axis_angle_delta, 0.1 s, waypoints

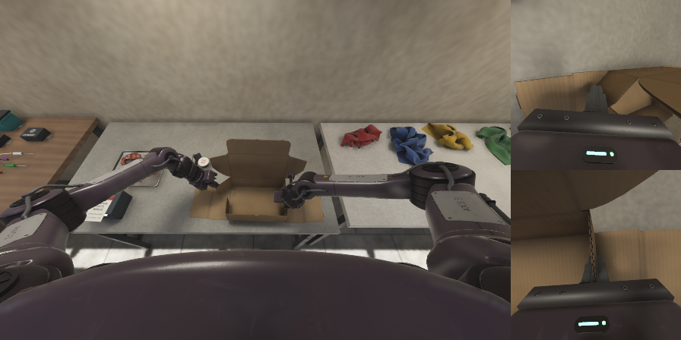R 443 -132 818, 40 -1 -92, -3 -100 0, 2. L 485 174 846, 6 -48 -87, -9 -87 48, 0. Base. Head 0 57. Camera 123 2 1555, 54 0 -84, 0 -100 0

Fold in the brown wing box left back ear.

right position: -0.4 -0.1 -1.0; rotation: -0.56 -0.81 -0.18 0.6; gripper: 0.0
left position: -2.1 -1.6 0.0; rotation: 0.88 -0.46 0.11 13.3
base: 0.0 0.0 0.0
head: -0.1 0.0
